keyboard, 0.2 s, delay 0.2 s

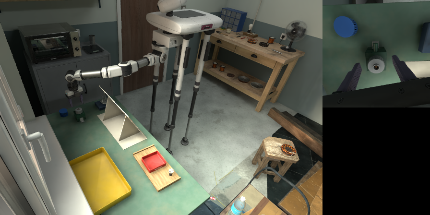R -549 910 1211, 0 100 1, 66 -1 75, 70. Base. Camera 1039, 5 59 80, 100 -9 0

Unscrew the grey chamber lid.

> d3 f1 s5 e19
